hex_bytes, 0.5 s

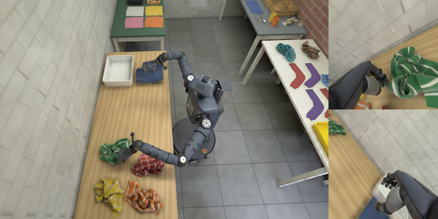R -155 1181 1136, -33 94 7, -90 -30 -32, 52, tips 15 13 125, 21 80 125, 4 80 125, -13 81 121, -28 83 110. L -313 1306 402, -15 99 -1, 94 15 31, 0, tips 11 -52 119, 23 -51 124, 3 -57 125, -13 -48 122, -28 -50 109. Base. Camera 1423, -1 85 53, 100 1 0

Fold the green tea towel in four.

80080080080080080075480080080080080080080080080080080080080080080083B81178A82F816823FFF800800800800800800800800800800800800800800800800800800
